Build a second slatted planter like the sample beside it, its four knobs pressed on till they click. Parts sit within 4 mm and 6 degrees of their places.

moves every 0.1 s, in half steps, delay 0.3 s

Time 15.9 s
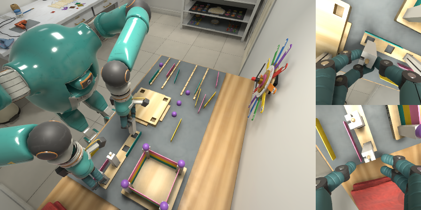C552 R444630283500600500570500429041t500470645i512529646m488528647e370570276 L468630330499600500492500400002t500513643i512483647m488506641e479565404

L532486545499462504500
L532490545498462502500
L532492545498464502500
L532494547499464504500
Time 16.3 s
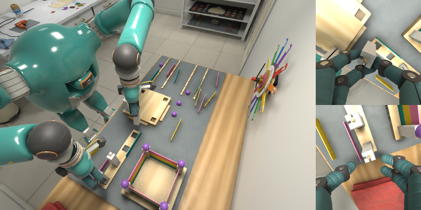C552 R444630283500600500570500429041t500470645i512529646m488528647e370570276 L474624339496600498520498402002t500513643i512482647m488507641e483559414

L532496547499462504500
L532496545498462502500
L532498545496462503500e505488554
L532500547496462503500i500522490m500495503
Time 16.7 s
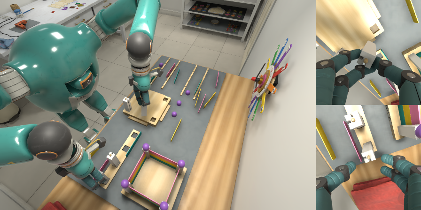C552 R444630283500600500570500429041t500470645i512529646m488528647e370570276 L481623348494600495546498411002t500513643i512482647m488506641e487557425

L532502547496464501500
L534504544498464500500
L534506544498462500500
L532508545496462501500e512516557
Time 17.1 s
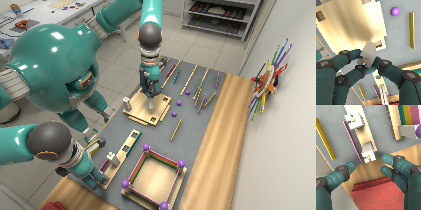C552 R444630283500600500570500429041t500470645i512529646m488528647e370570276 L488622358494599490570497428002t500513643i512482647m488506641e489555437

L530508545496462501500e512520559
L532512545496462501500e505514554
L531518543496464501500e500508549
L526522539496464501500i500523490m500495504e499508543
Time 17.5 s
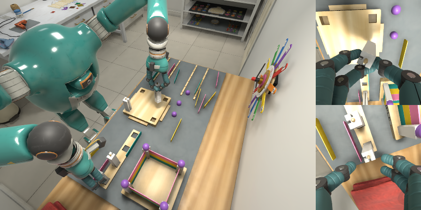C552 R444630283500600500570500429041t500470645i512529646m488528647e370570276 L496624368497599486587496451002t500513643i512482647m488506642e491556449

L518528529496470501500e498506531
L511530516498478498500e501506516
L505518505500488498500
L502506502500496500500
